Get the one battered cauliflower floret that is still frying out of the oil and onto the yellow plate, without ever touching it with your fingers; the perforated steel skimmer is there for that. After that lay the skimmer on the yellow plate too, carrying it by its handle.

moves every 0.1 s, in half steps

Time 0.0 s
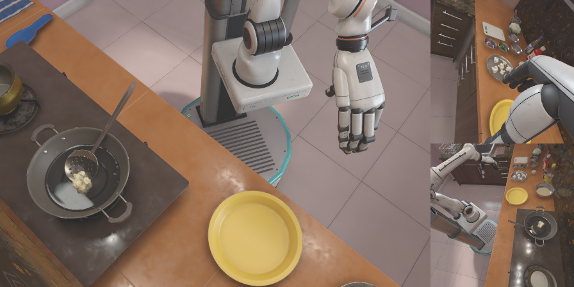C562 R595695372499600501534501406136t521485675i530648677m506649678r482650673l460647646e542641498

hold
R491500501502498501500t500506501i500494501m500494500r500494500l500496502
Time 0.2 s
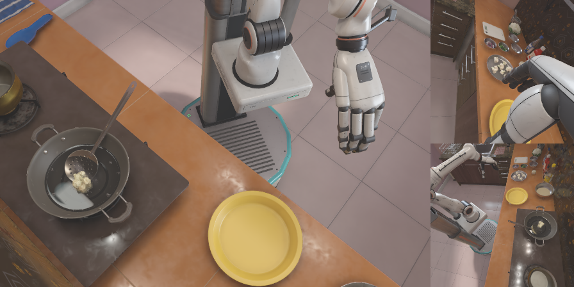C562 R594695372499600501534501406136t521485675i530648677m506649678r482650673l460647646e542641498

R480500500504496502500t500511501i500489501m500488500r500488500l500492504
R461502499509492504500t500511501i500488501m500488500r500488500
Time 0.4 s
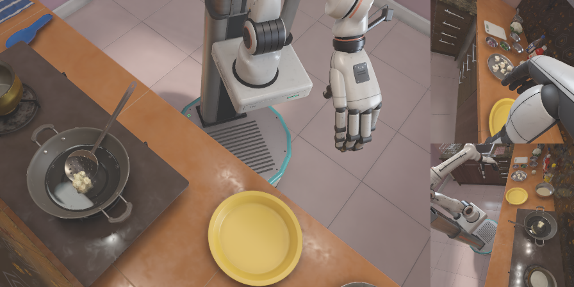C562 R593695372499600502535502406130t521491676i530641678m506643678r482643673l460643648e543641498

R439504500514488508500t500512500i500489500m500488500r500488500
R418508500519484510500t500512500i500489500m500488500r500488500l501497502
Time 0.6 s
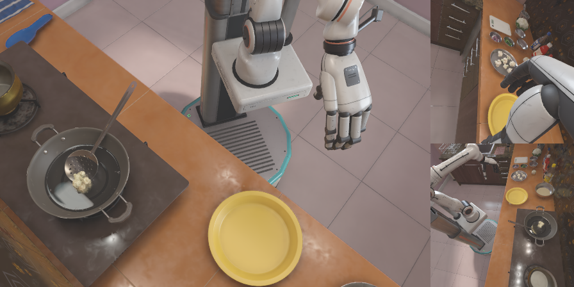C562 R584695373495600508540510409112t522500677i530632678m506633678r482634673l460639650e546640497

R403510498523480512500t500512500i500490500m500488500r500488500l501496502
R394510498527478514500t500512500i500489500m500488500r500488500
